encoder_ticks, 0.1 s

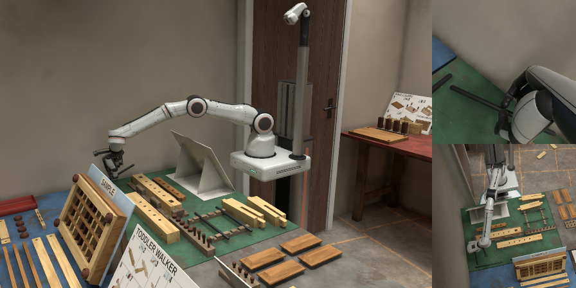R joints 20 68 47 -64 75 67, 742 -389 811, -11 -2 -99, 0 -100 2, 0, tips 25 52 155, 26 78 157, 9 63 90, -14 61 80, -31 59 72. Torso joints 523. Base. Camera 1351 1583 1595, -52 -81 -29, -84 54 0
2275,2822,2582,1322,2898,2807,0,25,52,155,26,78,157,9,63,90,-14,61,80,-31,59,72,523,0,0,2048

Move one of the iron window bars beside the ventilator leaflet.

2286,2770,2702,1340,2762,2941,0,25,61,151,28,69,152,9,64,90,-14,61,80,-31,59,72,523,0,0,2048
